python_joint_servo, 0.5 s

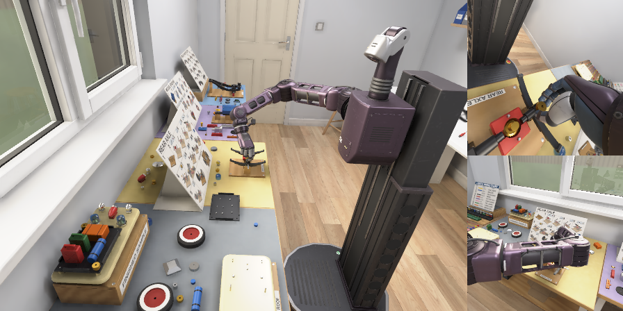R joints 85 48 -103 83 127 -70 -94, 461 -172 92, 0 0 -100, -45 89 0, 14, tips 13 26 104, 20 53 105, 5 52 104, -8 34 53, -18 33 48. Torso joints 618. Base. Camera 489 914 734, 3 -86 -50, -100 -5 3
arm.servo_j([1.478, 0.839, -1.805, 1.451, 2.221, -1.229, -1.638])
arm.gripper.move(0.014)
arm.move_thumb(0.013, 0.026, 0.104)
arm.move_index(0.020, 0.053, 0.105)
arm.move_middle(0.005, 0.052, 0.104)
arm.move_ring(-0.008, 0.034, 0.053)
arm.move_little(-0.018, 0.033, 0.048)
torso.move(0.618)
base.move(0.000, 0.000, 0.000)

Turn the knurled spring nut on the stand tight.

arm.servo_j([1.593, 1.039, -1.977, 1.807, 1.943, -0.653, -0.764])
arm.gripper.move(0.000)
arm.move_thumb(0.014, 0.038, 0.100)
arm.move_index(0.019, 0.047, 0.103)
arm.move_middle(0.005, 0.048, 0.103)
arm.move_ring(-0.009, 0.034, 0.050)
arm.move_little(-0.017, 0.033, 0.045)
torso.move(0.617)
